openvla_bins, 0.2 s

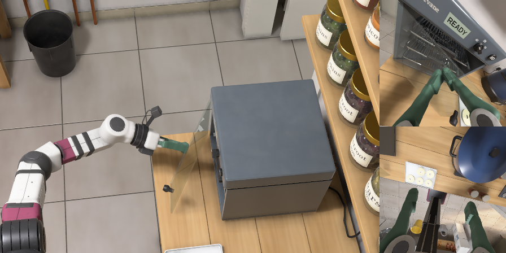R 124 387 1363, -2 50 86, 13 86 -50, 100. L -19 60 1807, 91 26 34, 30 18 -94, 0. Camera 1788, 2 -50 -86

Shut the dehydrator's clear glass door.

128 128 128 128 128 128 255 153 142 120 115 142 110 0
